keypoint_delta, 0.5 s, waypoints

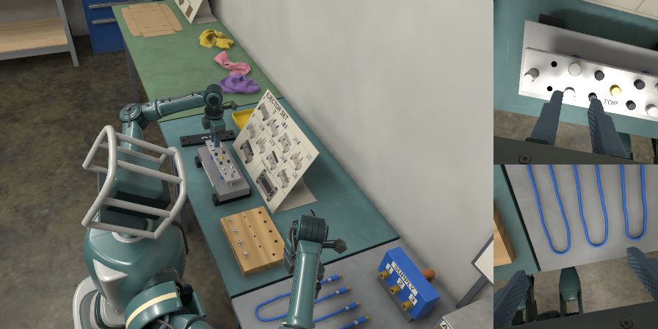R 173 893 532, 0 100 1, 40 0 -92, 110. L -75 977 1170, 1 100 0, 37 0 -93, 29. Base. Camera 1140, 3 68 73, 100 -5 0

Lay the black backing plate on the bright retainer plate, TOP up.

R500500500 L464515667507500452488500545 B500500500
